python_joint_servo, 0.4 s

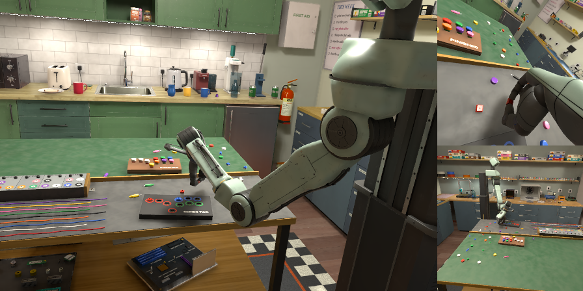R joints 68 36 81 -34 -99 57, 221 -648 45, 0 -1 -100, -72 -69 0, 3, tips 22 39 129, 24 69 130, 8 52 77, -13 50 70. Torso joints 607. Base. Camera 580 552 630, -32 -89 -31, -95 31 7
arm.servo_j([1.195, 0.621, 1.420, -0.602, -1.726, 0.993])
arm.gripper.move(0.003)
arm.move_thumb(0.022, 0.039, 0.129)
arm.move_index(0.024, 0.069, 0.130)
arm.move_middle(0.008, 0.052, 0.077)
arm.move_ring(-0.013, 0.050, 0.070)
torso.move(0.607)
base.move(0.000, 0.000, 0.000)

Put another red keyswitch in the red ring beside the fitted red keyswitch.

arm.servo_j([1.059, 0.572, 1.510, -0.552, -1.702, 0.866])
arm.gripper.move(0.000)
arm.move_thumb(0.023, 0.043, 0.127)
arm.move_index(0.025, 0.065, 0.129)
arm.move_middle(0.008, 0.053, 0.076)
arm.move_ring(-0.013, 0.052, 0.068)
